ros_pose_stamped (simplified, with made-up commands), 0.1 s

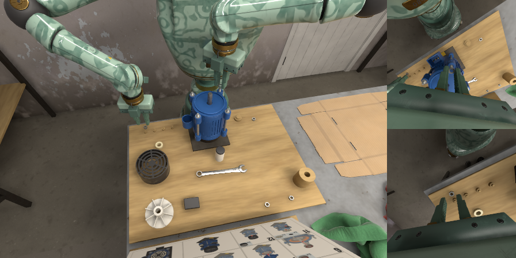R 310 -283 876, 0 1 -100, 11 99 1, 25. L 301 0 1034, 0 1 -100, 61 79 1, 14. Base. Camera 800 -112 1483, -59 2 -81, 7 100 -2
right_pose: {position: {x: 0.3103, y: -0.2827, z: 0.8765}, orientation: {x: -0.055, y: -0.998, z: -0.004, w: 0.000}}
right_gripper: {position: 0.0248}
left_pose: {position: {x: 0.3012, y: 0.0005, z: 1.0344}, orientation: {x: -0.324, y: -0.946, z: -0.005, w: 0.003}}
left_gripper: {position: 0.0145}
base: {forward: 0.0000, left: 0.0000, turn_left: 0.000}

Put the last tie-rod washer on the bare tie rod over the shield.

right_pose: {position: {x: 0.3104, y: -0.2825, z: 0.8765}, orientation: {x: -0.055, y: -0.998, z: -0.004, w: 0.000}}
left_pose: {position: {x: 0.3015, y: 0.0007, z: 1.0242}, orientation: {x: -0.324, y: -0.946, z: -0.001, w: -0.001}}
left_gripper: {position: 0.0000}
base: {forward: 0.0001, left: -0.0001, turn_left: 0.000}
